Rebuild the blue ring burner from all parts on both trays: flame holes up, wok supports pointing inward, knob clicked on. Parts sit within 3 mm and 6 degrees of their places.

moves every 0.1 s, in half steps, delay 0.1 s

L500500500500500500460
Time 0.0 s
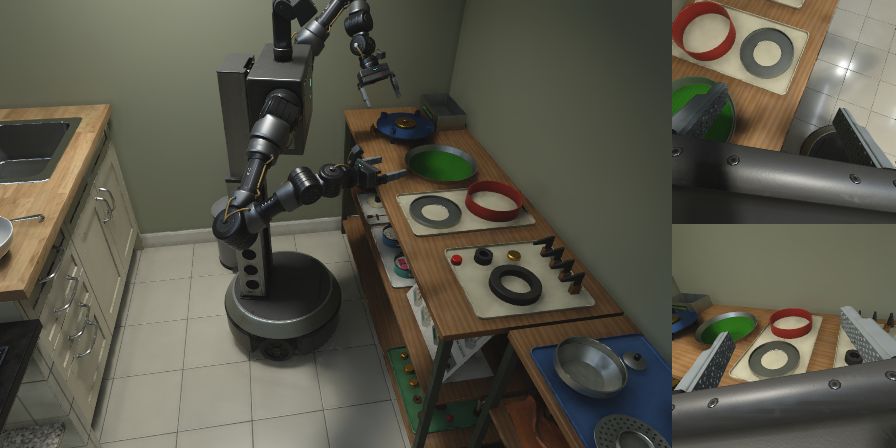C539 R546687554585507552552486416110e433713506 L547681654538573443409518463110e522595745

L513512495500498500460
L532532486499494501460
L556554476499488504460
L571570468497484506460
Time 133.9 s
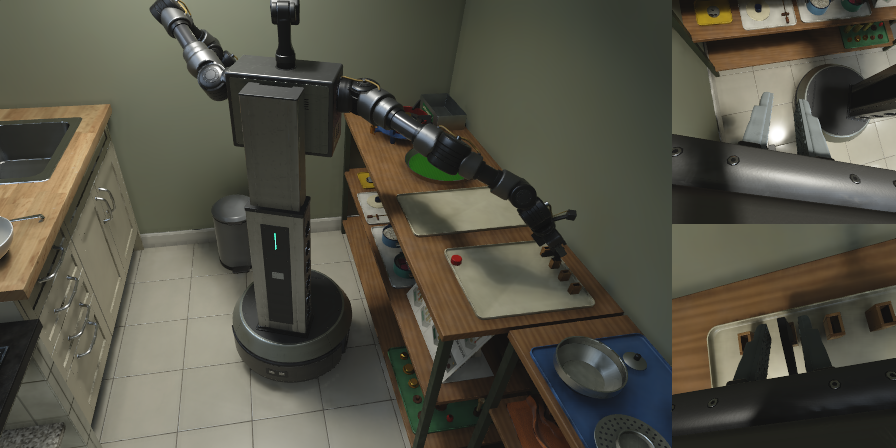C539 R686751533564576511516500401030e586675551 L420722739563577487478501402024e345622714

R501504501
hold
R500498500499500499470
hold
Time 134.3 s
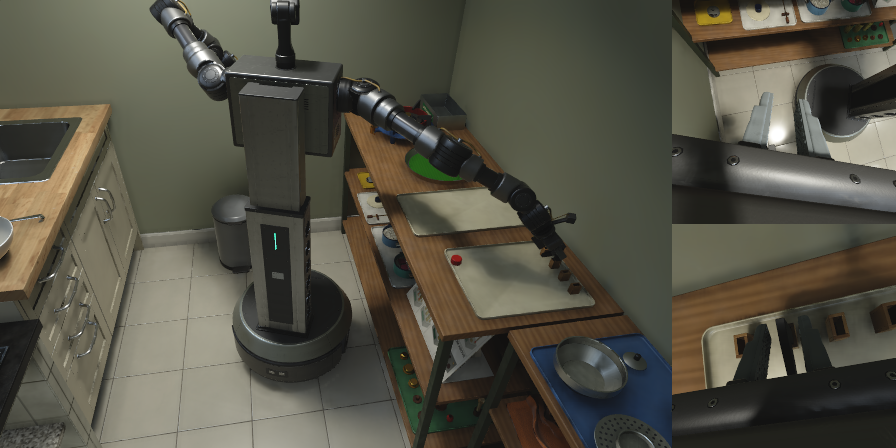C539 R686753533564576511516500401030e587677553 L420722739563577487478501402024e345622714

R500500500
hold
hold
hold
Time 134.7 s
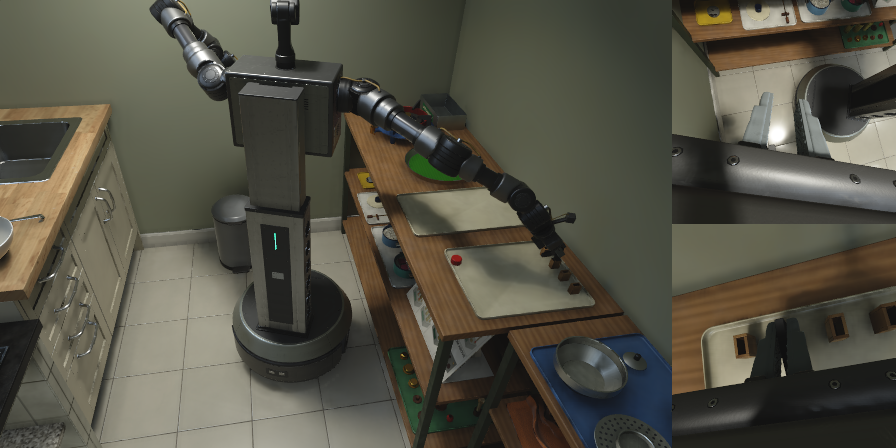C539 R686753533565575510516499401008e587677552 L420722739563577487478501402024e345622714

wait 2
R499470499
R499438501
R495410517500496500500e477434472
R487408540500490500500e470432471
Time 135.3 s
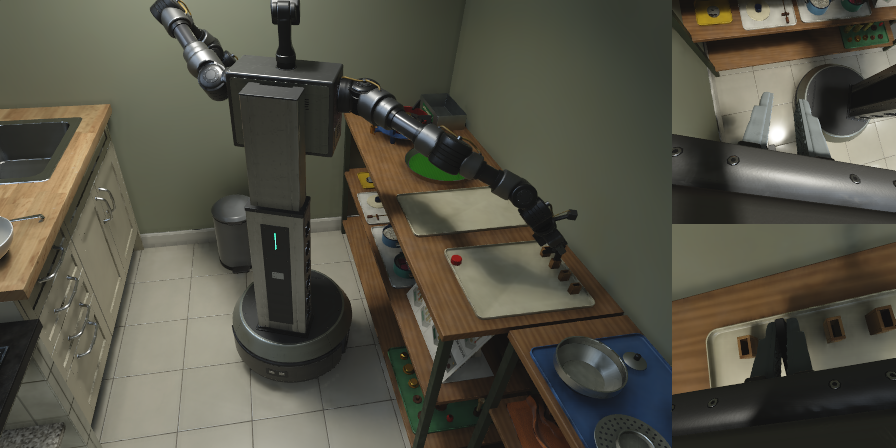C539 R687748533565576510516499401008e586673551 L420722739563577487478501402024e345622714

R479430574500480500500
R472462600500474500500
R468486618501470501500
R468492621501468501500
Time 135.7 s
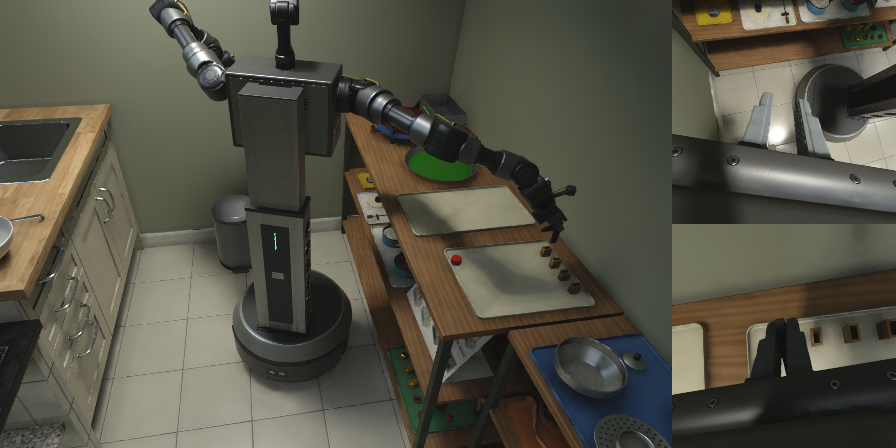C539 R683734546563576517527499404008e579661545 L419722739563577487478501402024e345622714

R466492623501468501500
R465490621501468499500
R464490620501468499500e496490499
R464490620500468500500e503492503
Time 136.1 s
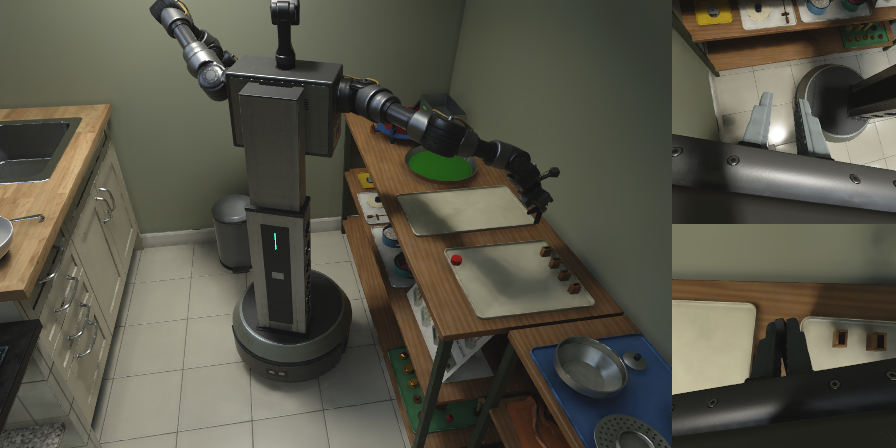C539 R675732572557576531549499413008e577656544 L420722739563577487478501402024e345622714

R465492621501468501500
R466490620501468501500
R464492620501468501500
R464490620500470500500
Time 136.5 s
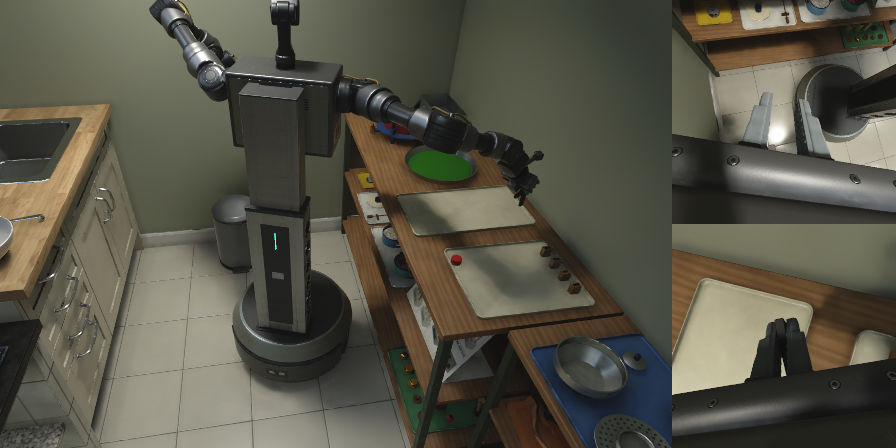C539 R669731593550576541564500423008e579654545 L420722739563577487478501402024e345622714

R464490620500470500500
R465490618500470500500e535496527
R462490618500468500500e535502527
R461490617500468500500e539498534
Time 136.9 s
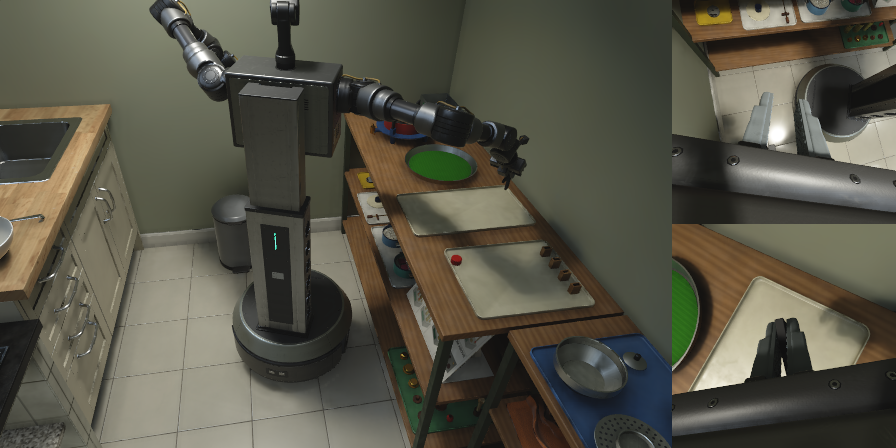C539 R661729619539576552580499440008e586652551 L420722739563577487478501402024e345622714

R456490616501468501500e542494540
R455490614501470501500e541498539
R452490612500470500500
R452490612500470500500
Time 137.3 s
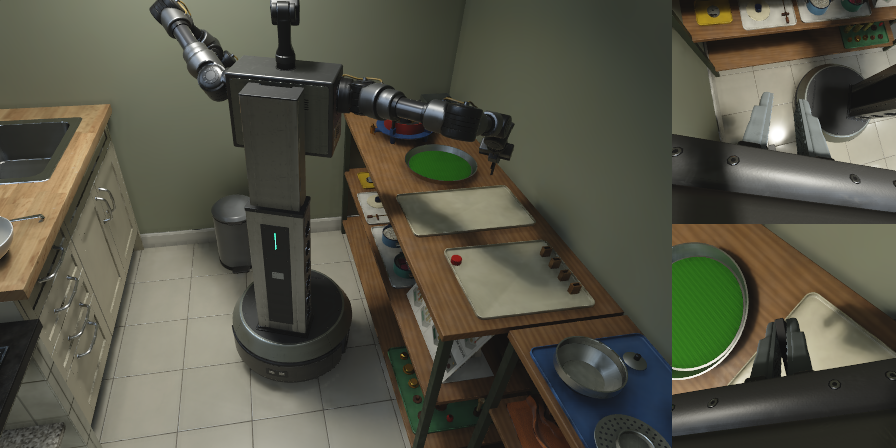C539 R654728640528576558590500456008e592652557 L420722739563577487478501402024e345622714

R448490610500468500500
R445490610500468500500
R443490609500470500500e542512554
R441490606501470501500
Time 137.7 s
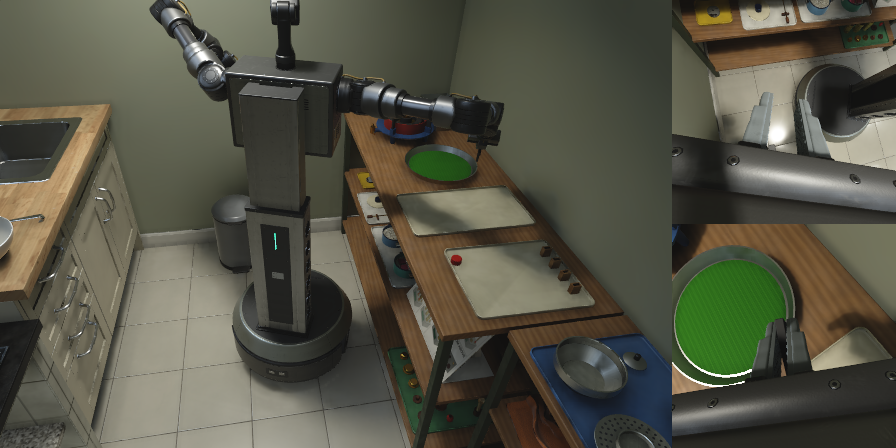C539 R644726661516576563597499476008e601651567 L420722739563577487478501402024e345622714

R439488605501470501500
R436490605500468500500
R435490604500468500500
R432490604500468500500
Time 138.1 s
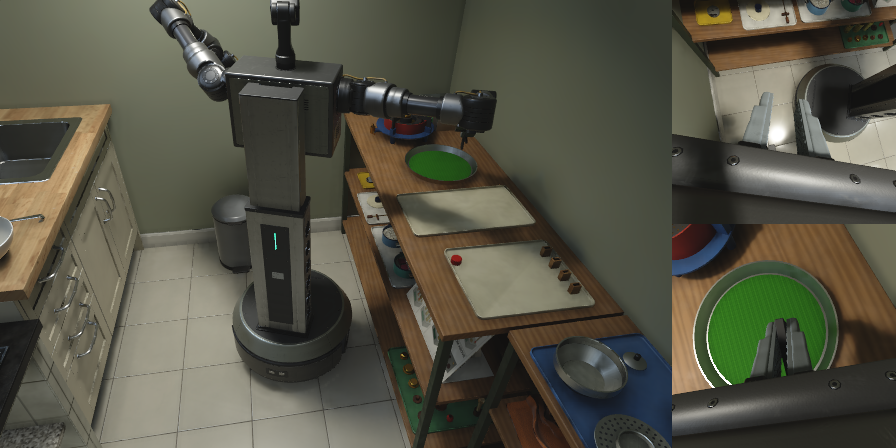C539 R632724682502576565600500497008e609654580 L420722739563577487478501402024e345622714

R430490599500470500500
R429490598500470500500
R428490597501470501500
R426490595501470501500
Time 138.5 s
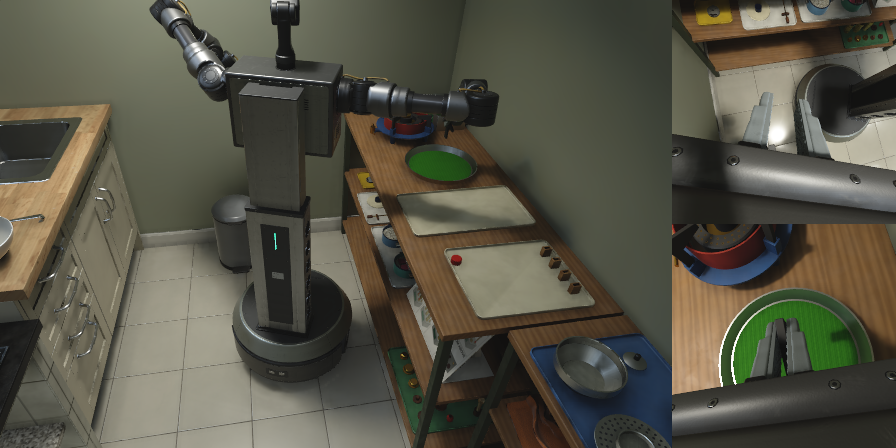C539 R618723702489576563598500518008e616658597 L420722739563577487478501402024e345622714

R426490595501472499500
R426488595501472499500
R425488597500470500500
R425490597500470500500e499520617
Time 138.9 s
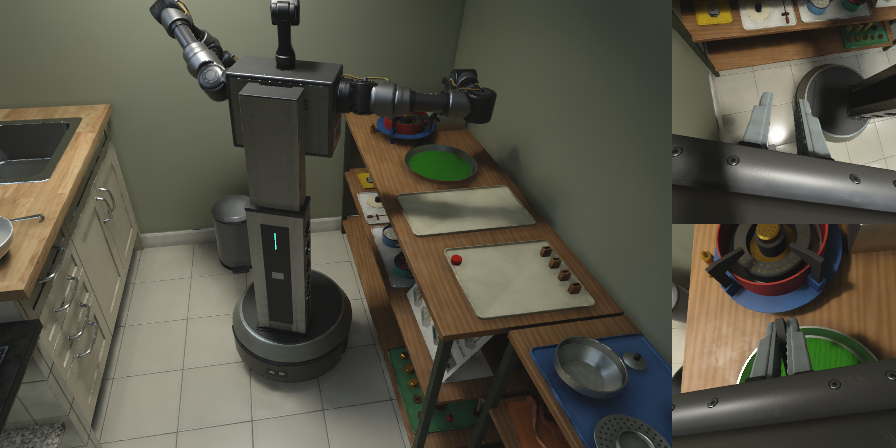C539 R604721721476576560593500537008e620664617 L420722739563577487478501402024e345622714

R426490595500470500500e490512618
R427490594500470500500e483506619
R427490594500470500500
R425490594500470500500
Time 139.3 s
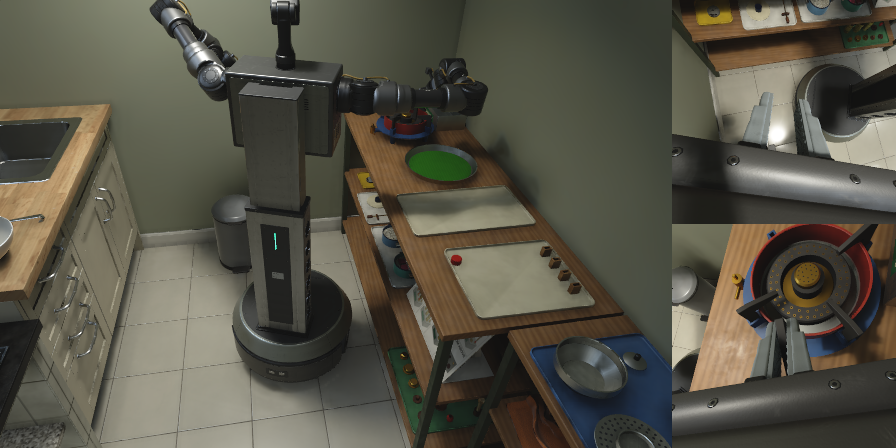C539 R589719740464576554583500555008e619668640 L420722739563577487478501402024e345622714

R426490592500472500500
R427494594500472500500
R429504592501470499500
R432514587501472499500
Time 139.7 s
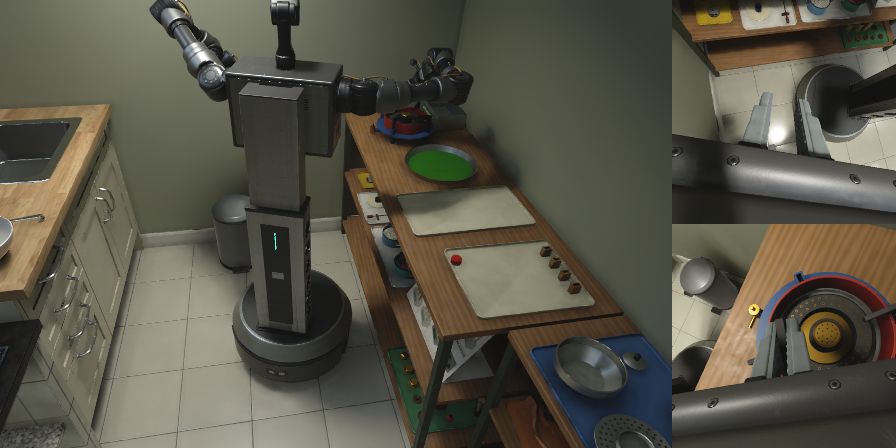C539 R575718758454576545570501571008e611668665 L420722739563577487478501402024e345622714

R448532564500480500500
R468540539500488500500
R489532514
R500514503
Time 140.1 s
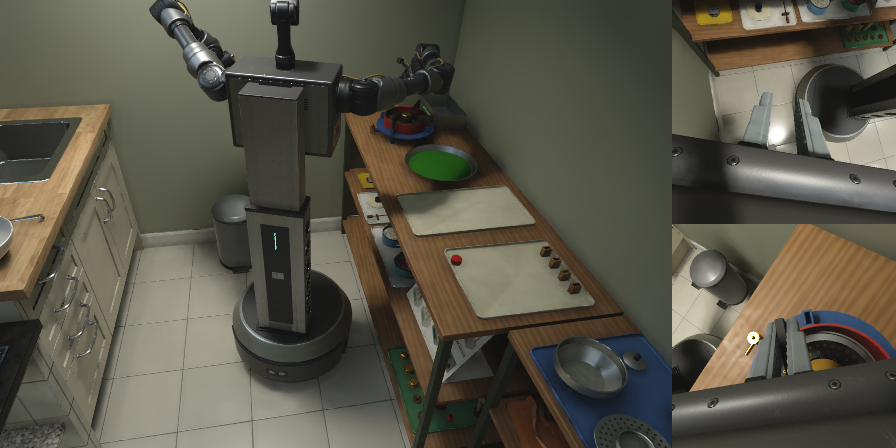C539 R564723772447576538559501581008e599668683 L419722739563577486478500402024e345622714

hold
hold
hold
R494500524
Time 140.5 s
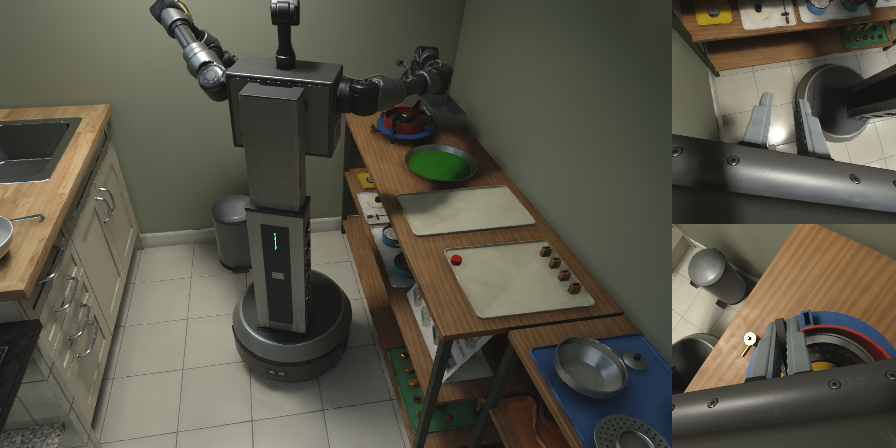C539 R564725772447576538558500581008e598669684 L420722739563577487478501402024e345622714

R489504547500498500500
R485514557
R487524551
R492532531
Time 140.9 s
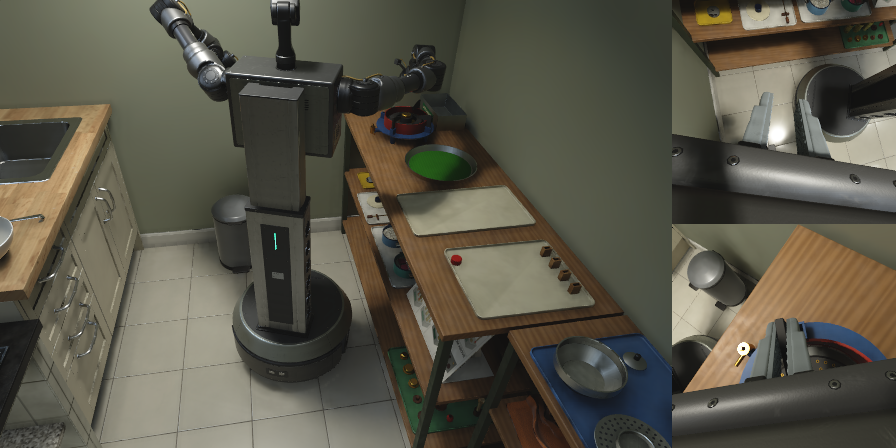C539 R562726779447576537558500582008e591667691 L420722739563577487478501402024e345622714

R499536510
R503538497
R503534497
R500522500
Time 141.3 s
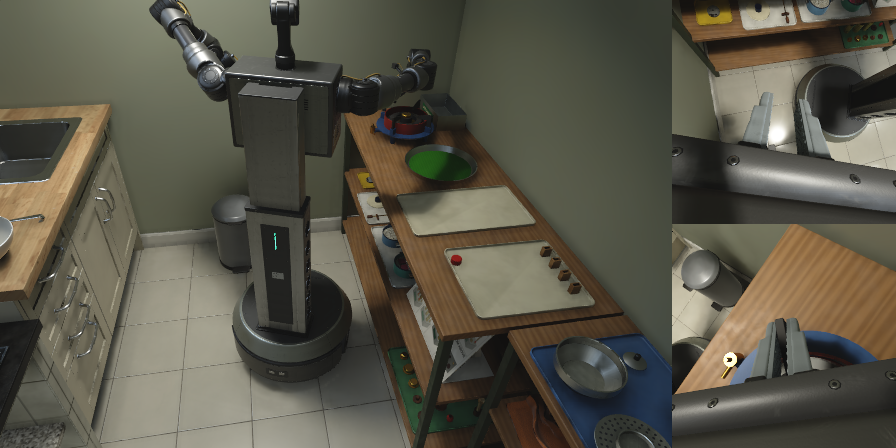C539 R561733783447576537558500582008e586670696 L420722739563577487478501402024e345622714

hold
hold
hold
hold
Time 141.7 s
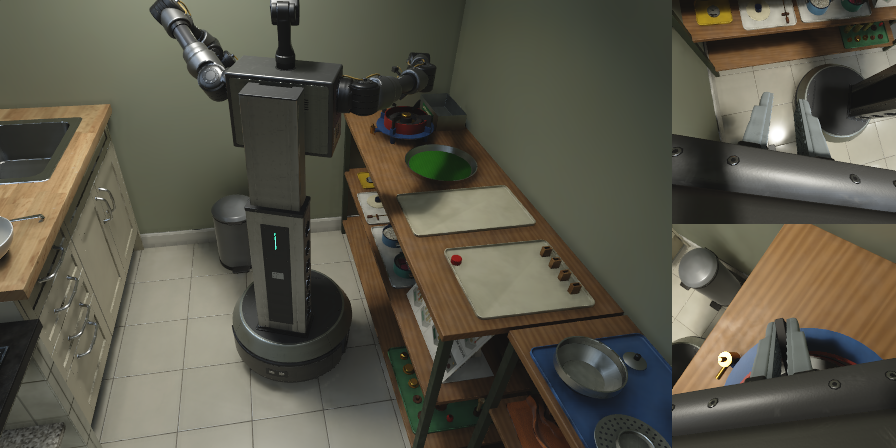C539 R561737783447576537558500582008e586672696 L420722739563577486478500402024e345622714

hold
R500510500
R499520499
R499528499
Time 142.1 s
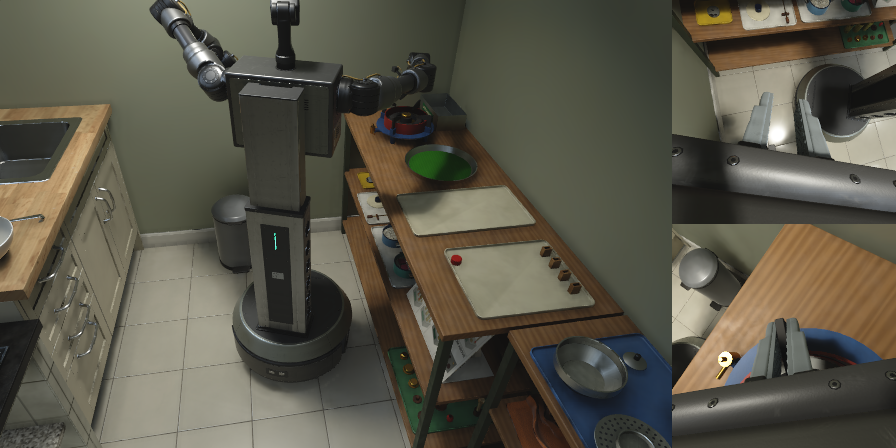C539 R561737783447576537558500582008e586672696 L420722739563577487478501402024e345622714

R500524500500500500516
R500516500
hold
R499500499
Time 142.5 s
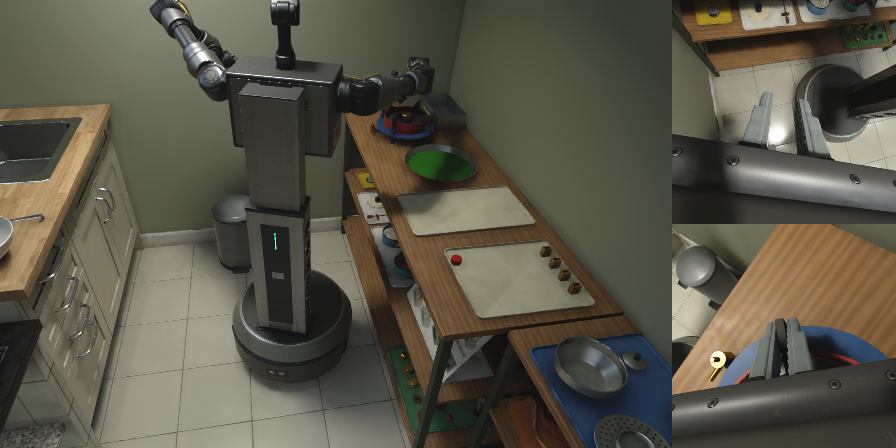C539 R561742783447576537558500582016e585675696 L420722739563577487478500402024e345622714

R500496500
R501468499
R500438500
R500422500
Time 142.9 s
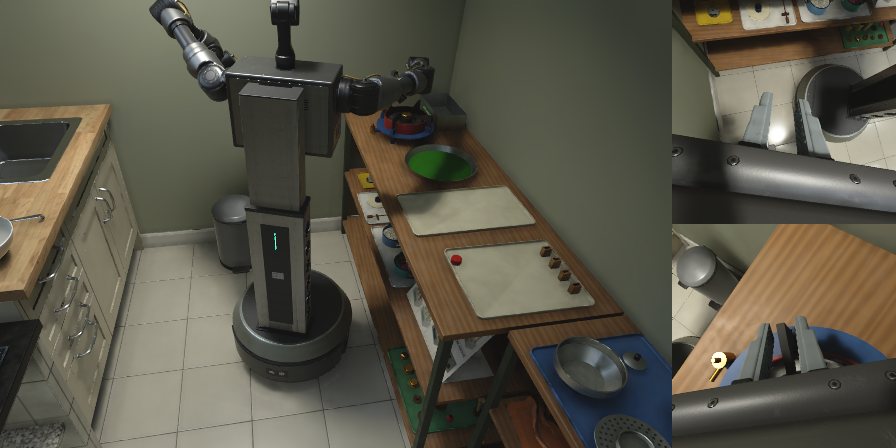C539 R561740783447576537558500582024e585674696 L420722739563577487478500402024e344622714

R499430499
R500456500
R500484500
hold
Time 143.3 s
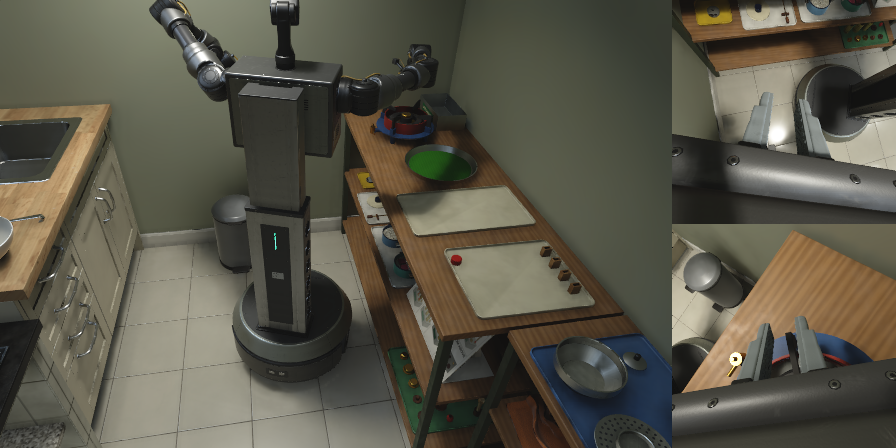C539 R561726783447576537558500582024e587666695 L419722739563577487478501402024e345622714

hold
hold
B500500497
B500500486
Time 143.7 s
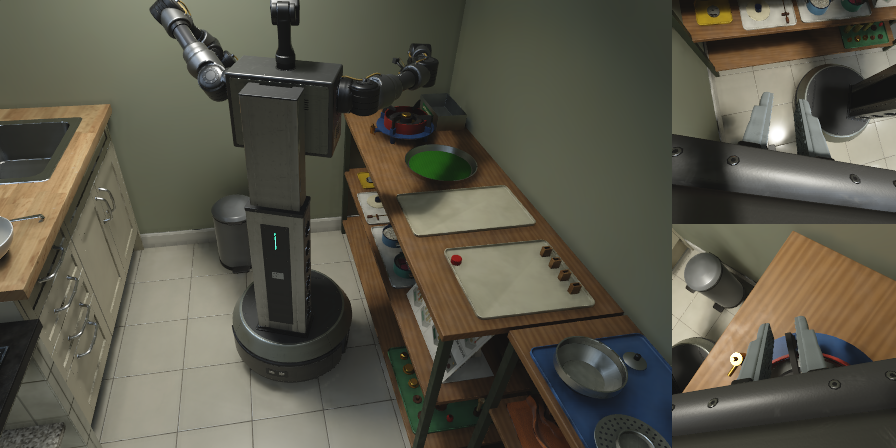C539 R561727783447576537558500582024e587666695 L420722739563577486478500402024e345622714

B500500470
R506500497 L504500501 B500500454
B500500441
R507500496 L507498498 B500500432
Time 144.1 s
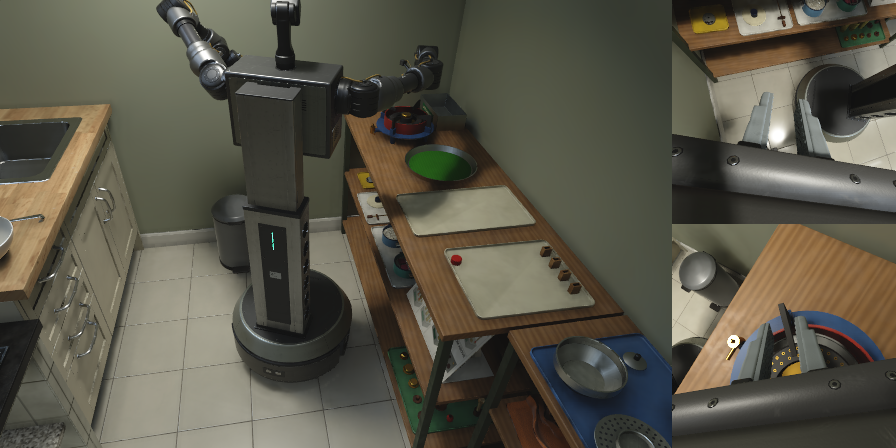C539 R572727776450577541563500577024e592666686 L428722742562576482471501404024e352622722

B500500425
B500500423
B500500426
B500500432
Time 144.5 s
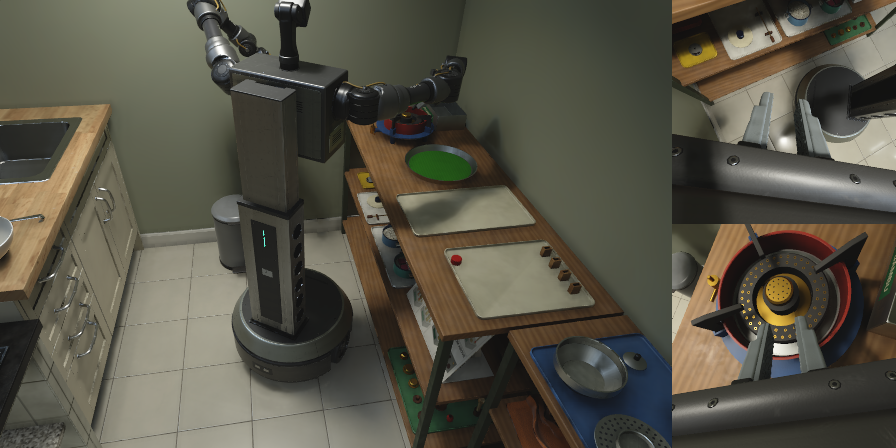C539 R603727748459576550578500563024e604666656 L455722745557577470452500412024e376622742

R500500500 B500500440
B500500451
B500500465
R497498503 L496500502 B500500482
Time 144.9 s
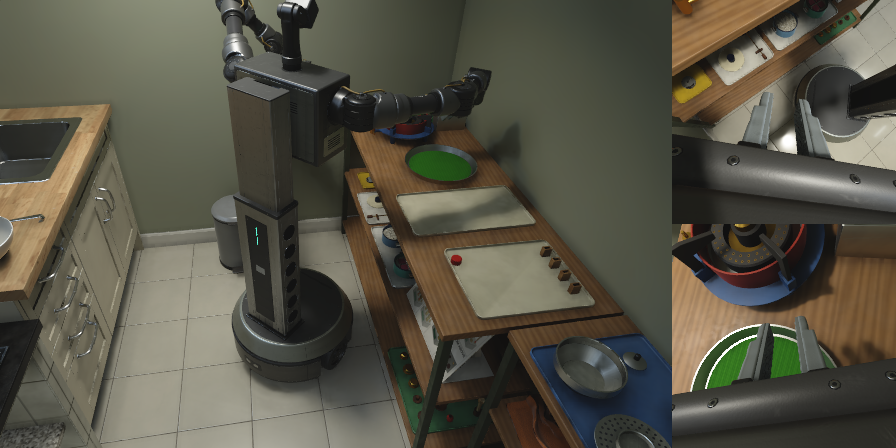C539 R624727721469576557588500548024e608666630 L478722744550577460438500422024e399622754

R496498504
R494498506 L494500503
hold
hold
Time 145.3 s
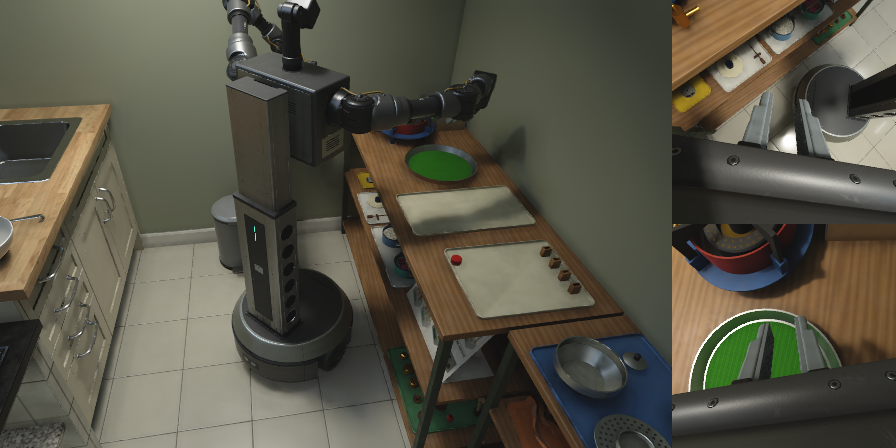C539 R626727716471576558589500545024e608666626 L481722743549577459435500424024e403622756

hold
hold
hold
hold
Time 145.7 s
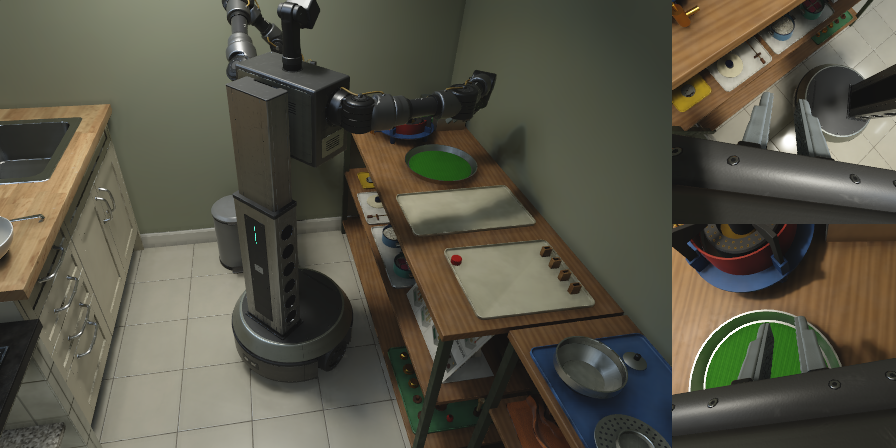C539 R627727716471576558589500545024e608666626 L481722743549577459435501424024e403622756

R503504470500508500530
R508508436500518500500
R516512399500528500500
R517510384500532500500
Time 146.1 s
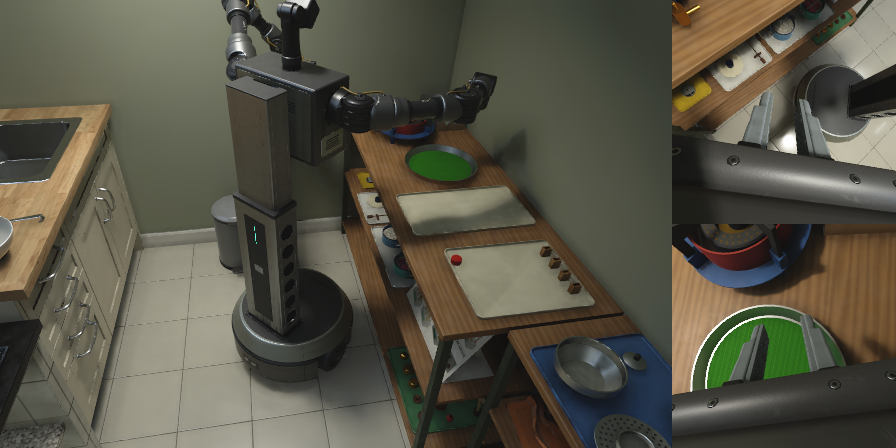C539 R627728711474577559591500540042e611669617 L481723744549576459435500424024e403622756

R515512377499534501500
R512512382499534501500
R512514382499534501500
R512514379499534501500
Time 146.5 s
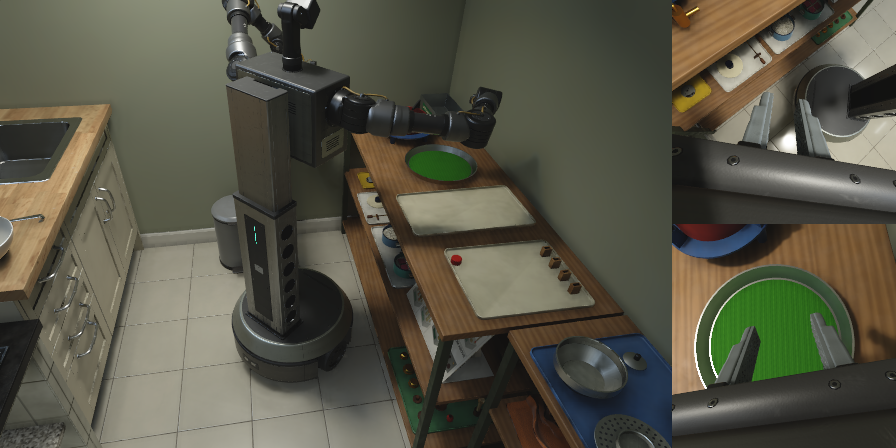C539 R630730688488577563598501519054e614674588 L481722743549577459435501424024e403622756

R512514377499534501500
R509514377500534500500
R505514378500534500500
R500514378499534501500
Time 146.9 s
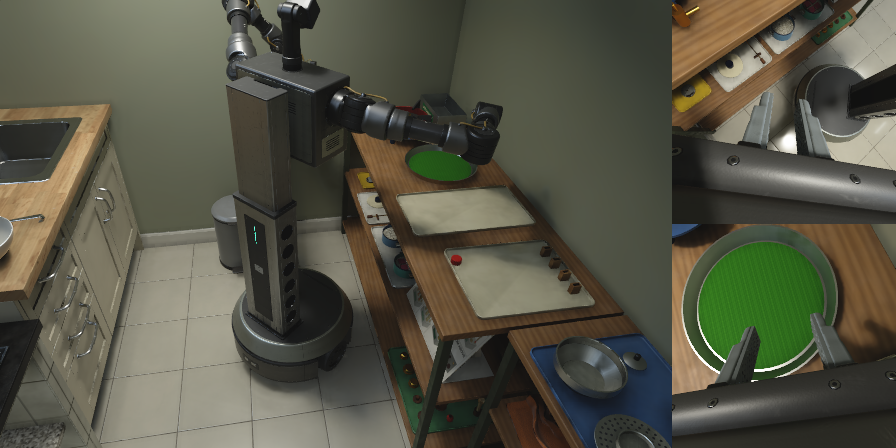C539 R633733664502577563600501495054e610673562 L481722743549577459435500424024e403622756

R497514378499532501500
R495514377499532501500
R491514376497534500500
R485512379497534500500
